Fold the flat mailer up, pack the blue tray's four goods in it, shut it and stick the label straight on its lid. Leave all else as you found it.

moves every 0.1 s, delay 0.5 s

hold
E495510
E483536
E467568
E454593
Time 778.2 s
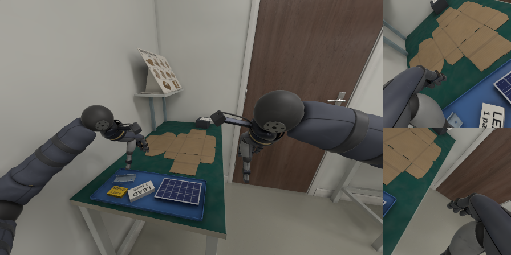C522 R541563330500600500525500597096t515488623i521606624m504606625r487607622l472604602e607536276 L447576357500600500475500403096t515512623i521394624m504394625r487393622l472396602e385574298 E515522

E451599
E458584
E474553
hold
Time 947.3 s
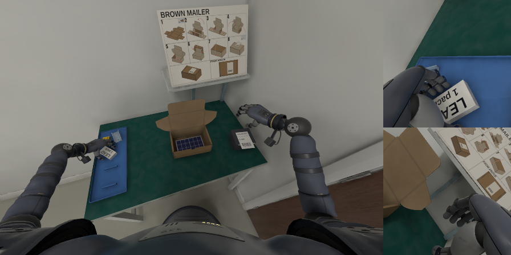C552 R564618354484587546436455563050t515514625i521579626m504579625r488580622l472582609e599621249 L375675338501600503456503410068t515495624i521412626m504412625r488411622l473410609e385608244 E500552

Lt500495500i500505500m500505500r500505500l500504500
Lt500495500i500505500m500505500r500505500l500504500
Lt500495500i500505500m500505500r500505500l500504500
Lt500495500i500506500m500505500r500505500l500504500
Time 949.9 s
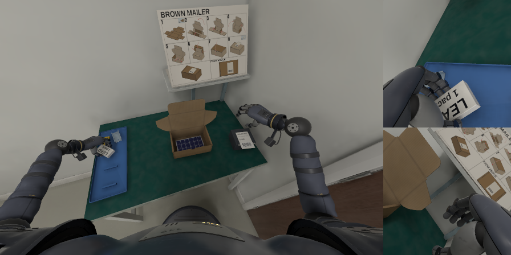C552 R564618354484587546436455563050t515514625i521579626m504579625r488580622l472582609e599621249 L375666337501600503455503411045t516487624i521427625m504427625r487427622l473431609e383605242 E500552

L552491493499514499500
L553496493499514499500
L553498493500513499500
L553499494500512499500t499483498r501503499
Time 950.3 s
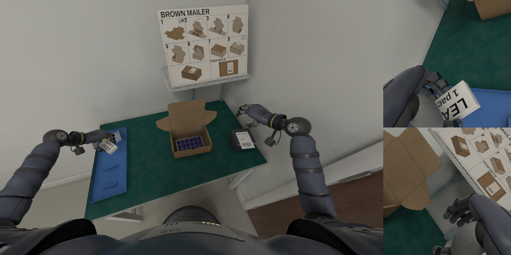C552 R564618354484587546436455563050t515514625i521579626m504579625r488580622l472582609e599621248 L389653337502600500442501418045t516487624i521427625m504427625r487427622l473431609e379601240 E500552

L553499494500512499500
L552499496501512499500
L550499498501511498500
L548499500501510498500e520516516
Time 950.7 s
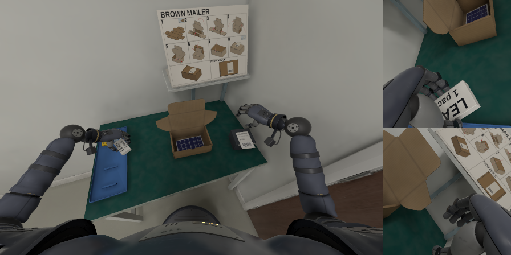C552 R564618354484587546436455563050t515514625i521579626m504579625r488580622l472582609e599621248 L412649334502600498427500432045t516487624i521427625m504427625r487427622l473431609e380602242 E500552

L547499502502509499500r500502500
L546500505501508499500
L544500507501506499500
L542500509501505499500
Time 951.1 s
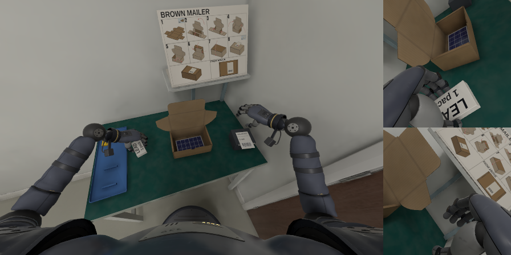C552 R564618354484587546436455563050t515514625i521579626m504579625r488580622l472582609e599621248 L434649332503600499416502446045t515487624i521427625m504427625r488427621l473431609e385607247 E500552

L542500511501505499500
L542500512500505500500
L542500512500505500500
L541500512500505500500
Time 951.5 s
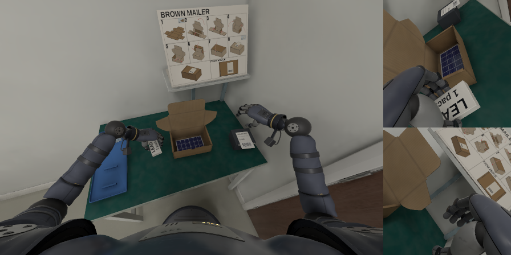C552 R564618354484587546436455563050t515514625i521579626m504579625r488580622l472582609e599621249 L455649334504600500410504457045t515486624i521427625m504427625r488427622l473431609e394613255 E500552

L541500511500505500500
L541500512500504500500
L540500513500504500500
L537500515500504500500
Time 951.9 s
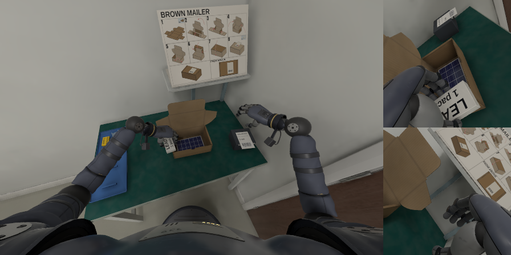C552 R564618354484587546436456563050t515514625i521579626m504579625r488580622l472582609e599621248 L473649339505600500407504465045t515486624i521427625m504427625r488427622l473431609e405617266 E500552

L533500517501503500500
L528501519502503500500
L523501521502502500500
L516501516502501500500
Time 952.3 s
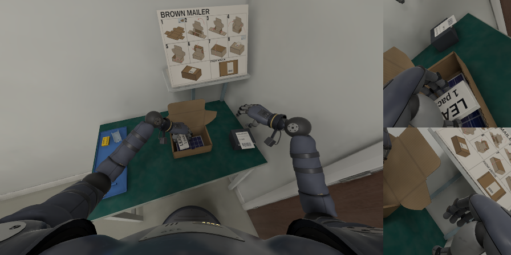C552 R564618354484587546436456563050t515514625i521579626m504579625r488580622l472582609e599621248 L491649344504600499404504471045t515486624i521427625m504427625r488427622l473431609e418618276 E500552

L507500507
hold
hold
hold
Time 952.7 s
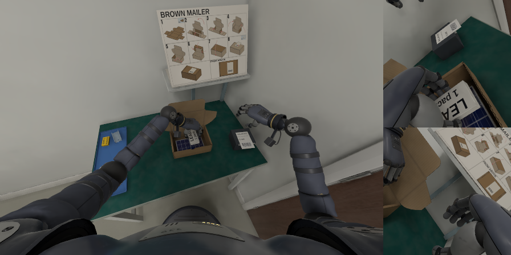C552 R564618354484587546436455563050t515514625i521579626m504579625r488580622l472582609e599621248 L505650352504600500403503476045t515486624i521427625m504427625r488427622l473431609e430615286 E500552

L500502500
L499513502
L498525504
L498531503
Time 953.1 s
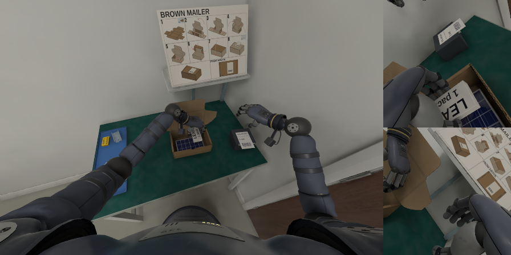C552 R564618354484587546436455563050t515514625i521579626m504579625r488580622l472582609e599621248 L508650355504600501403504477045t515486624i521427625m504427625r488427622l473431609e435613289 E500552

L499533501
L500532500
L500530500t501483498
L500523500
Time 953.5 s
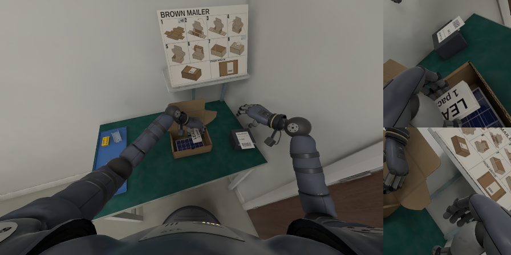C552 R564618354484587546436455563050t515514625i521579626m504579625r488580622l472582609e599621248 L507653355504600501403504477045t515486624i521427625m504427625r488427622l473431609e435613289 E500552

L499515499500500501500
L500506500
hold
hold
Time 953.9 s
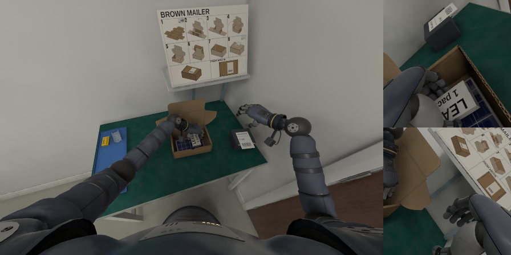C552 R564618354484587546436455563050t515514625i521579626m504579625r488580622l472582609e599621248 L507667356504600501403504477045t515486624i521427625m504427625r488427622l473431609e438615287 E500552

hold
L499503499t500492499i500504499m500503499r500501500
L498503499t499500500i500500501m500501500r500499500
Lt500502500i500499500m500498500r500498500l500498500
